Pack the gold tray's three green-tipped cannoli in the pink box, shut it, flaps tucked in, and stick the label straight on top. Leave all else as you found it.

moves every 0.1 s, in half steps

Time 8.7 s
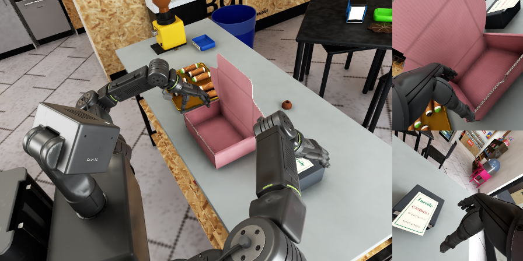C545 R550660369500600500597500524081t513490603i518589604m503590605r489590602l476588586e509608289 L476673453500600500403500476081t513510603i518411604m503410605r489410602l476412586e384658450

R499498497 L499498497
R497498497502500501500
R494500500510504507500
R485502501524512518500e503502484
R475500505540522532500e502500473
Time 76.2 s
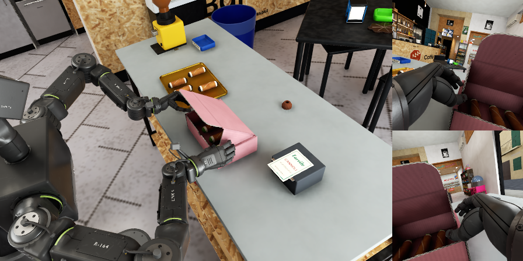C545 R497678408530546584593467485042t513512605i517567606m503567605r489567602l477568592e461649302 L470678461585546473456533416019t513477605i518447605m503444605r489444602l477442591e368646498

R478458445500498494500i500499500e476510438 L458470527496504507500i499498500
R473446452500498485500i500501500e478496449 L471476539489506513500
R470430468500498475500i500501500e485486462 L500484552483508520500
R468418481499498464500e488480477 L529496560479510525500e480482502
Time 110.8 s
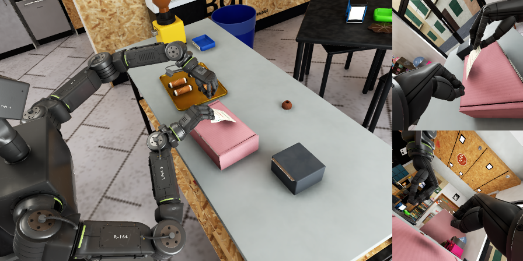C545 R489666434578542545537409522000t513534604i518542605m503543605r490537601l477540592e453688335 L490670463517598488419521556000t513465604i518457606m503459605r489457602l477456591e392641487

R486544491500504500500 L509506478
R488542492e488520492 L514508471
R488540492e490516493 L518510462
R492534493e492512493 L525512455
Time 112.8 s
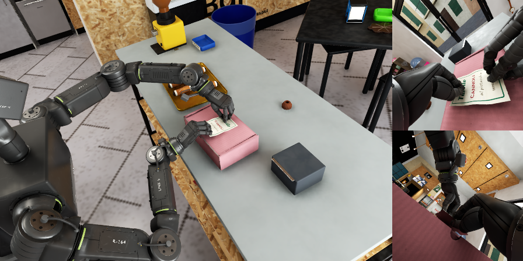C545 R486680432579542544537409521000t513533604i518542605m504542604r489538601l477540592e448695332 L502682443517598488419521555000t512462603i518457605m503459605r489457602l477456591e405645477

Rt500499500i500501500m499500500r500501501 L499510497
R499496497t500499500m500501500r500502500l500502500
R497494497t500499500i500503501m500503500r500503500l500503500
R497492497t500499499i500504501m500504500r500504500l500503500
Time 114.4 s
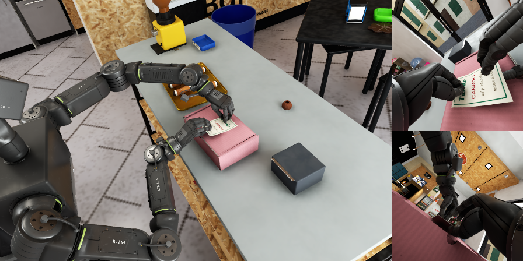C545 R484678431579542544537409521021t512520604i518554606m503553605r490554602l477556592e448695332 L502682442517598488419521555000t512461603i518457606m504459604r489457602l477456591e404645477

Rt500504501
Rt501504501
hold
hold
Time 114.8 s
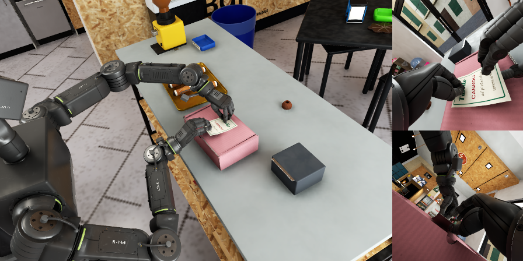C545 R484678431579542544537409521017t512524605i518554606m503553605r490554602l477556592e448695332 L502682442517598488419521555000t512461603i518457606m504459604r489457602l477456591e405645477

hold
hold
hold
R474500483e482524490 L501508498
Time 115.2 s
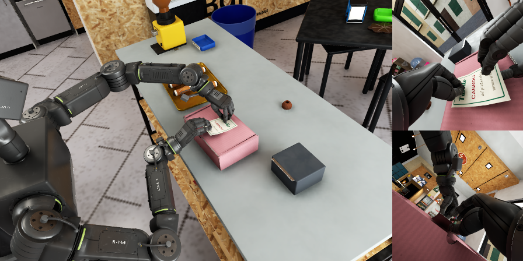C545 R484678431579542544537409521016t513525605i518554606m503553605r490554602l477556592e448695332 L502682442517598488419521555000t512461603i518457606m504459604r489457602l477456591e405645477

R447502468500498500500e463548478 L499506497
R430510455499496502500e443566467 L499504497
R435520452499496504500e436566463 L497502497
R461540458495498509500e448550465 L495502496
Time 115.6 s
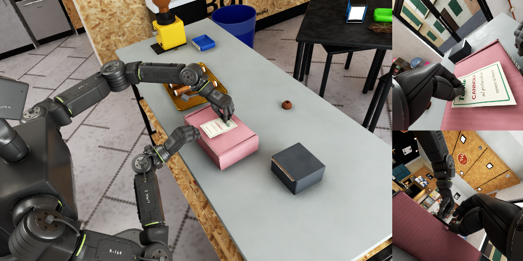C545 R473681424577544546538410523016t513525605i518554606m503553605r490554602l477556592e440704327 L502682442517598488419521555000t512461603i518457606m504459604r489457602l477456591e404645477

R488556471494500513500e468528469 L491502495
R512554489 L488502492
R522538503496500505500 L482502490
R518520508 L479504487
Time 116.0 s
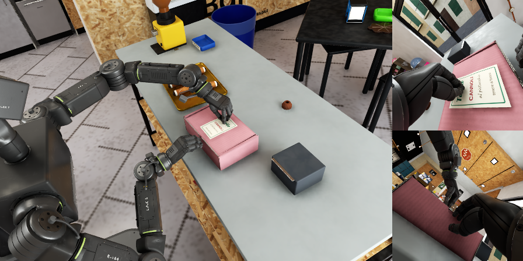C545 R475689422575550544543413525016t513525605i518554606m503553605r490554602l477556592e436708323 L500682441517598488419521555000t512461603i518457606m504459604r489457602l477456591e403645478

L475504486
R502502501 L473504485e486492512
R500500500 L471506485e483492514
L471506485e486492512
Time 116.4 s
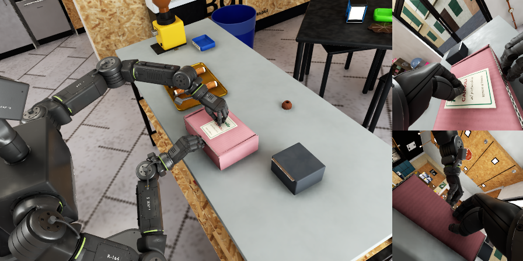C545 R476690422575550544543413526016t513525605i518554606m503553605r490554602l477556592e436708323 L497682439517598488419521555000t512461603i518457606m504458605r489457602l477456591e400643481

L472506483
L472506483
L469504484
L470504482
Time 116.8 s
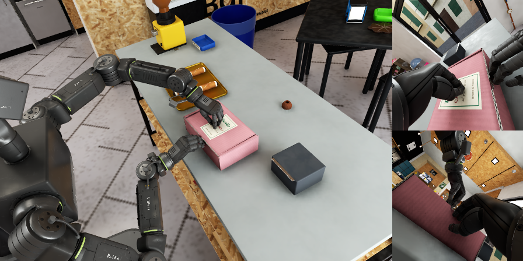C545 R476690423575550544543413526016t513525605i518554606m503553605r490554602l477556592e436708323 L491682436517598488419521555000t512461603i518457606m504459604r489457602l477456591e398642483

L469504484
L472504483
L471504485
L480504490
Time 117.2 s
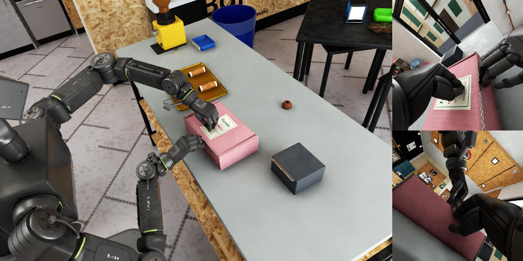C545 R476690423575550544543413526016t513525605i518554606m503553605r490554602l477556592e436708323 L487683433517598488419521555000t512461603i518457606m504459604r489457602l477456591e395641485

hold
hold
hold
L503486499
L514472502
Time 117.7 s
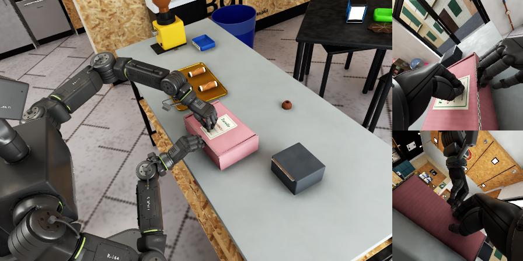C545 R476690423575550544543413526016t513525605i518554606m503553605r490554602l477556592e436708323 L486683433517598488419521555000t512461603i518457606m504459605r489457602l477456591e395641485

L542468507t502490496
R499498497 L567480513e549502459
L587492515
L591500516
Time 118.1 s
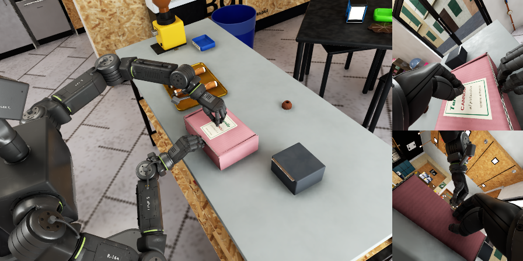C545 R476690423575550544543413526016t513525605i518554606m503553605r490554602l477556592e436708323 L497678436516598488419520556000t512462603i518457606m504459605r489457602l477456591e402641479

L574508511
L548516507
L523520501t501497499i499505498m500501499
L503520497t501500500i500503499m500501500
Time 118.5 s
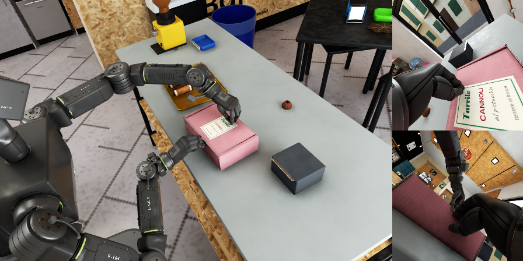C545 R476690422575550544543413526016t513525605i518554606m503553605r490554602l477556592e436708323 L508681437516598488419520556000t512462603i518457606m504459605r489457602l477456591e410645471

L491512495
L483508493m500501500
L480506490t501495498i499506498m500502499
L479506487t502489495i499510496m500504498
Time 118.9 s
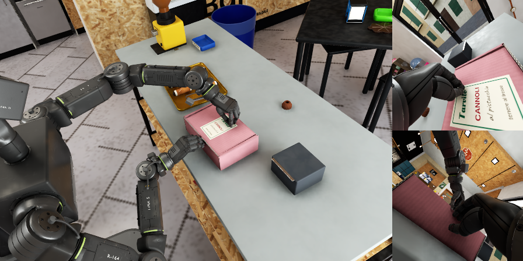C545 R476690422575550544543413526016t513525605i518554606m503553605r490554602l477556592e436708323 L506682436517598488419521555000t512462603i518456606m503458605r489457602l477456591e409645473

L478506489i498510496
L478506489t502489496
L478506489
L478506489
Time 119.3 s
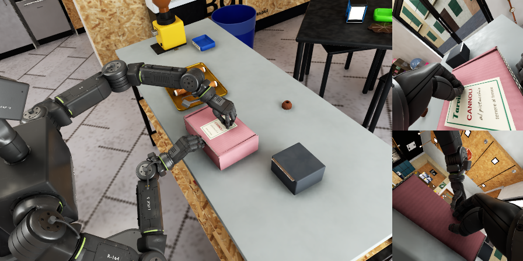C545 R476690422575550544543413526016t513525605i518554606m503553605r490554602l477556592e436708323 L503682434517598488419521555000t511461603i517457606m503459604r489457602l477456591e406644475

L478506489
L479506487e489490509
L478506489
L476506488
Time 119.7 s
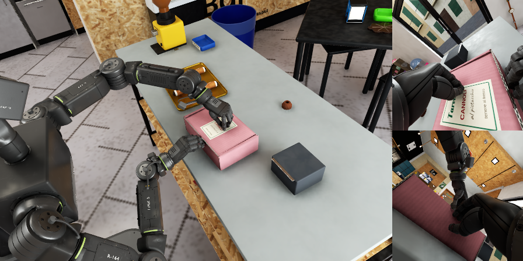C545 R476690423575550544543413526016t513525605i518554606m503553605r490554602l477556592e436708323 L500682433517598488419521555000t511461603i517457606m503459605r489457602l477456591e404642477

L476506488
L479506487
L478506489
L478506489
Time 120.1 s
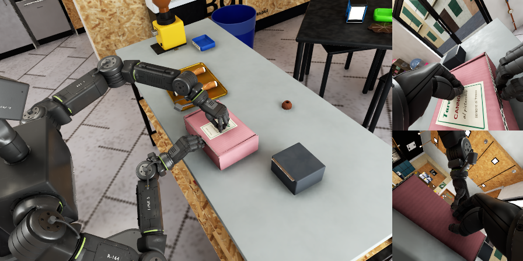C545 R476690423575550544543413526016t513525605i518554606m503553605r490554602l477556592e436708323 L496682431517598488419521555000t511461603i517457606m503459605r489457602l477456591e402641479

L478506489
L479506487
L479506487
L478506489
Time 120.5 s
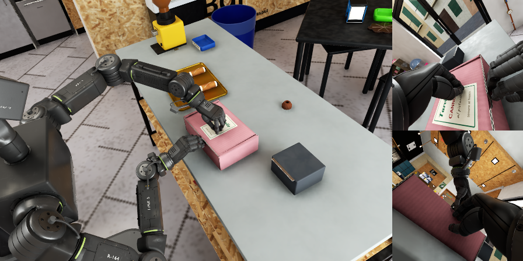C545 R476690423575550544543413526016t513525605i518554606m503553605r490554602l477556592e436708323 L494682429517598488419521555000t511461603i517457606m503459605r489457602l477456591e401640480

L476506488
L478504489
L484504491
hold
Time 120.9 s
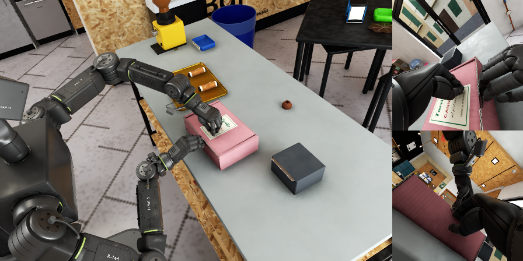C545 R476690423575550544543413526016t513525605i518554606m503553605r490554602l477556592e436708323 L490683428517598488419521555000t511461603i517457606m503459605r489457602l477456591e399639481

hold
hold
L497492497
L500482500
L510474516
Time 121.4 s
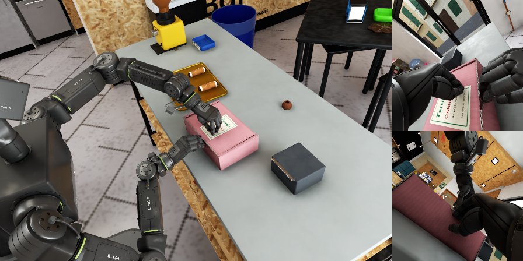C545 R476690423575550544543413526016t513525605i518554606m503553605r490554602l477556592e436708323 L490682427517598488419521555000t511461603i517457606m503459605r489457602l477456591e399639481

L521476538
L534484563
L542492580
L543498583e514522488
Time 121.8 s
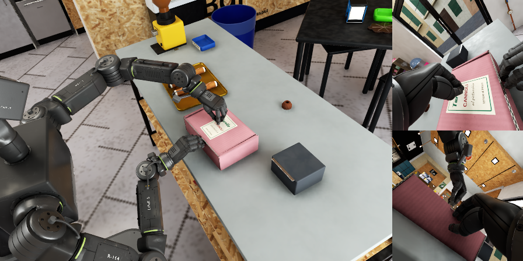C545 R476690423575550544543413526016t513525605i518554606m503553605r490554602l477556592e436708323 L495678437516598488419520556000t511461603i517457606m503459605r489457602l477456591e400641481

L539504575e520520483
L528512551t503494497i500508497m501503499e520516483
L516522528t502501500i501504499m500501500
L504522508t501501500i501503499m500501500
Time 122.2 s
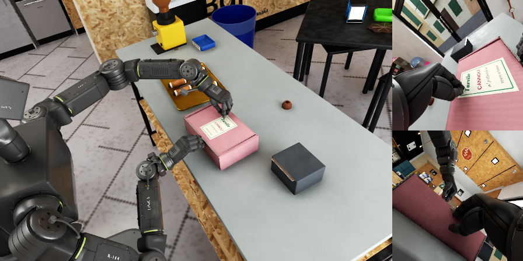C545 R476690423575550544543413526016t513525605i518554606m503553605r490554602l477556592e436708323 L501681448516598488419520556000t512463603i518457606m503459605r489457602l477456591e403644479

L494514498m500500499
L486506491
L480506490t501494497i499505498m500501499
L479506487t503489495i499507497m500504498
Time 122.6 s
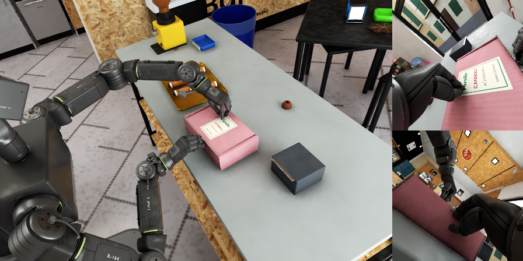C545 R476690423575550544543413526016t513525605i518554606m503553605r490554602l477556592e436708323 L499682447517598488419521555000t511462603i518459605m503458605r489457602l477456591e402645480

L479506487i499507497
L479506487
L478506489t503489496i498506497m501503499
L478504489
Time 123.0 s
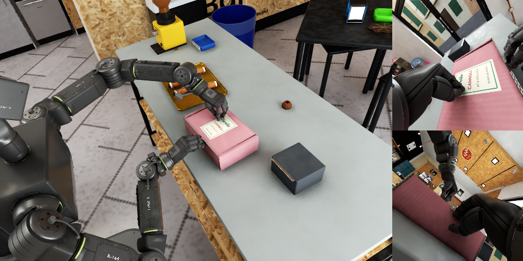C545 R476690423575550544543413526016t513525605i518554606m503553605r490554602l477556592e436708323 L497682446517598488419521555000t511461602i518461605m503459604r489457602l477456591e399645482

L477506486
L477506486
L479506487
L479506487
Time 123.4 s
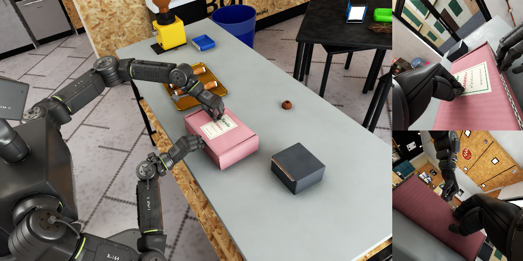C545 R476690423575550544543413526016t513525605i518554606m503553605r490554602l477556592e436708323 L493682444517598488419521555000t510461603i517461604m503458605r489457602l477456591e397644484

L479506487
L477506486
L477506486
L477506486e489492507
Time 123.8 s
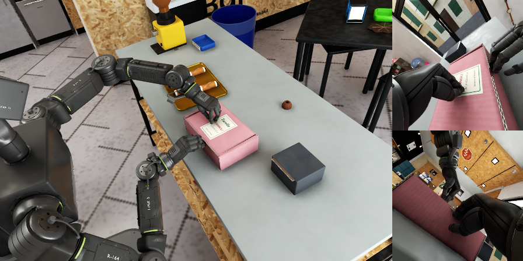C545 R476690423575550544543413526016t513525605i518554606m503553605r490554602l477556592e436708323 L490682442517598488419521555000t510461603i517461604m503458605r489457602l477456591e395643486

L479506487
L479506487
L479506487
L477506486
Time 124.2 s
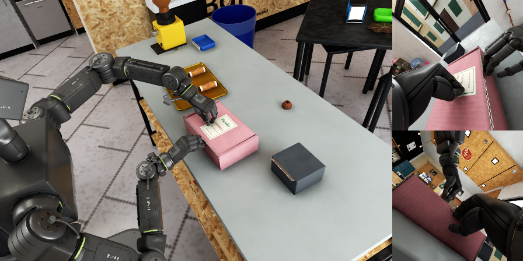C545 R476690423575550544543413526016t513525605i518554606m503553605r490554602l477556592e436708323 L487682440517598488419521555000t510461602i517461604m503458605r489457602l477456591e393642487

L477506486
L477504486
L478504489
hold
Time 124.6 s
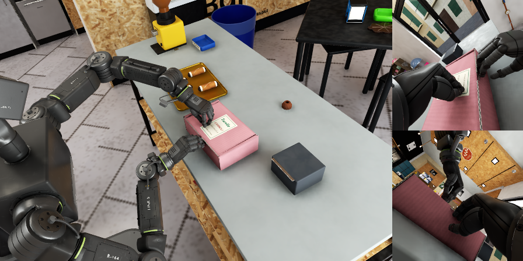C545 R476690423575550544543413526016t513525605i518554606m503553605r490554602l477556592e436708323 L483683439517598488419521555000t510461603i517461604m503458605r489457602l477456591e390641488

hold
hold
hold
R488480471t500496500i500504500m500505500r500505500l500505500 L493476502t504495498i500501499m501500500r500496502l499497501
R478462443t500490500i500510500m500511500r500510500l500510500 L486446510t503516504i502481504m499481504r499482504l496483503
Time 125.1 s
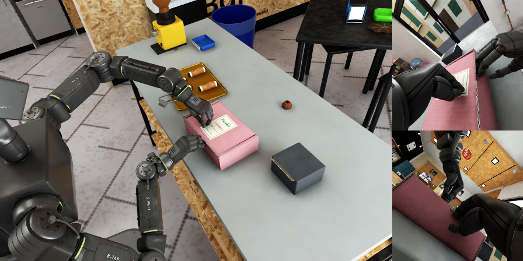C545 R476689422575550544543413526018t513524605i518555606m503554605r490555602l477557592e436708323 L483682439517598488419521556000t510462603i517460604m503457605r489457602l476455592e390641488

R483444415499500502500t500485500i500515500m500515500r500514500l500515500 L471424531t502540503i501459502m499464503r499463503l498465499
R498438401499500504500t500482500i500517500m500517500r500516500l500517499e519468420 L455424551t502545501i501456500m500457499r500462499l500466495e450476524
R524434398498500506500t500481500i500518500m500518500r500517500l500516497e528450410 L440436569t501535497i500468497r501474497l503474492e433484531
R543436398496502505500t500481499i500515500m500518500r500519500l500514495e530438407 L435446578i500482496r501486497e427492531
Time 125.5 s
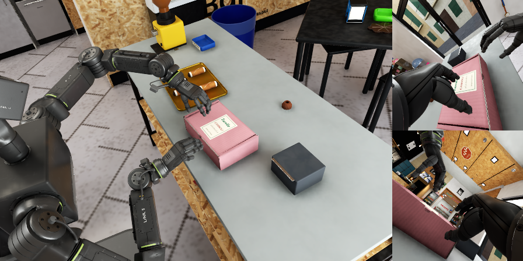C545 R475679406573552544545415526056t513505605i518574606m503574606r490574602l476577591e439703309 L476669447517598488419521555073t512503605i518419607m503416607r489417604l475419589e382637492

R554436402496502507500t500484498i500513499m500516500r500516500l500511495e526430405 L432452583r501493498l502494497e426500529
R556438404496502507500i500509498e519424407 L432452583l501498499e427502525
R549446417496500505500l500504498 L432454581m500499500r500498499e433504521
R538458432496500505500 L433456577e438502516
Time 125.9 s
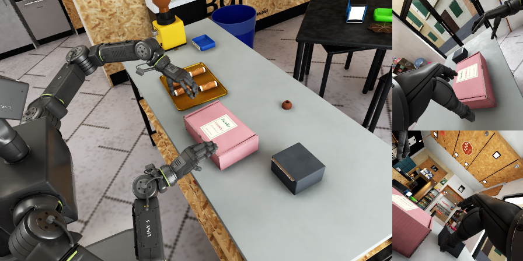C545 R485669389571556542548417529081t513490603i518586605m503589606r489589602l476587586e443690292 L464661461517598488419521555081t512510603i518411604m503411605r490411602l476413586e368637497

R522472459i500503499 L443462568e448502511
L456470553e462500507
R502496494 L473482531
hold
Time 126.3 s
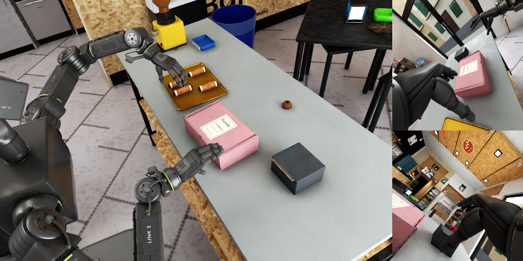C545 R488665384570558542550418529081t513489603i518588605m503590606r489590602l476588586e443685287 L456656471517598488419521555081t512510603i518411604m503410605r489410602l476413586e360637499

hold
hold
hold
hold
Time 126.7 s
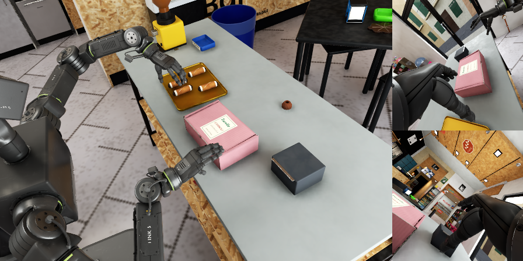C545 R488665384571558541550418529081t513489603i518588604m503590606r489590602l476588586e443685287 L456655472517598488419521555081t512510603i518411604m503410605r489410602l476413586e360637499

L498498499
hold
hold
hold
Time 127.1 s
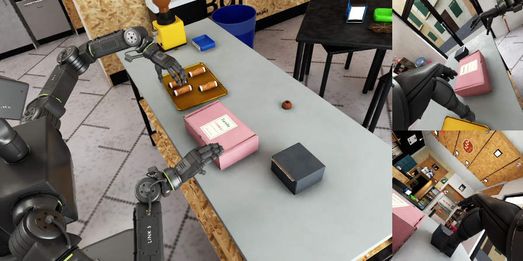C545 R488665384571558541550418529081t513489603i518588604m503590606r489590602l476588586e443685287 L455655472517598488419521555081t512510603i518411604m503410605r489410602l476413586e360637499

done
